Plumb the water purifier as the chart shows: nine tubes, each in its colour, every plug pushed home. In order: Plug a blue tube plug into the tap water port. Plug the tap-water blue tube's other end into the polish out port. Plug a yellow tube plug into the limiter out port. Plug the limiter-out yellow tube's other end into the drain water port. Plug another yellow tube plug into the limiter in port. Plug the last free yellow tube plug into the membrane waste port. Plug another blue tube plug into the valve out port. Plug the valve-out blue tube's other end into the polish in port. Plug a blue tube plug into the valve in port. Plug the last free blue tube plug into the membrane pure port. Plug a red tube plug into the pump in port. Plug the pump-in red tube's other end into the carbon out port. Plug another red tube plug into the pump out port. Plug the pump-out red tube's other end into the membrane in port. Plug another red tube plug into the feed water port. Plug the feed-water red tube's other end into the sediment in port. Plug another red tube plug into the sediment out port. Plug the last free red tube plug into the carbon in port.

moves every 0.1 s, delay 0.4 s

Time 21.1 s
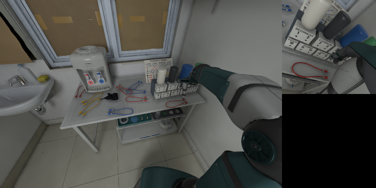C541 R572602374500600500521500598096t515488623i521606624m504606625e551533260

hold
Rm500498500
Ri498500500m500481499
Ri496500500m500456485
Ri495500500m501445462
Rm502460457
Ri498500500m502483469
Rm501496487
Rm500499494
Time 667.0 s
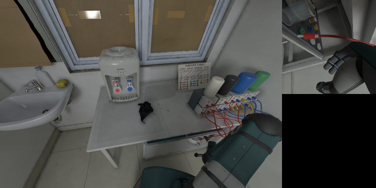C541 R640702317558581502541469586031t515524624i521570625m504570625e610577294

R496501504500498497500
hold
R500500501
R500500500500500500500
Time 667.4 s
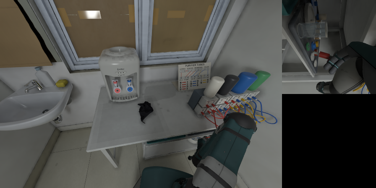C541 R632705325576564511513468594031t515524624i521570625m504570625e608591306

R500500500
hold
R495498503499498500500
R486495507497496501500
R482493515495493501500
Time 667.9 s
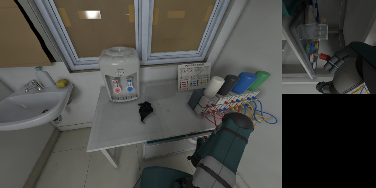C541 R632705325577563512512468594031t515524624i521570625m504570625e608593307

R483494526495491500500
R492497527497493499500
R506502517
R513504508499501500500
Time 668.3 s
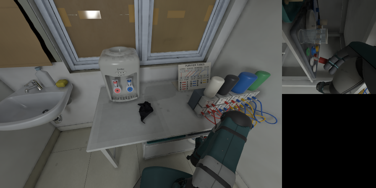C541 R628703327576564514508471595031t515524624i521570625m504570625e606591308

R513503503500502501500
R508501501
R504501500500501500500
hold
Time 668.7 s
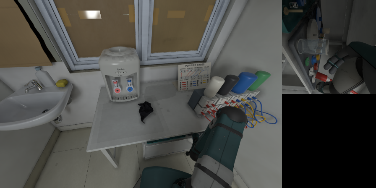C541 R627703336575564517500475597031t515524624i521570625m504570625e600587311

R500500500
hold
hold
R501500502501500501500
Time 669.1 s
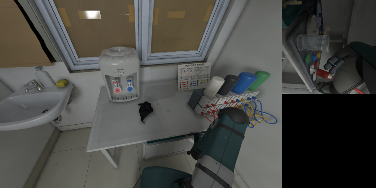C541 R630704337575564515502475597031t515524624i521570625m504570625e602587310

R502500504502501502500t500506500i500496500m500495500
hold
Rt500506500i500496500m500495500
Rt500505500i500496500m500495500
Rt500504500i500496500m500495500
Rt500504500i500495500m500495500
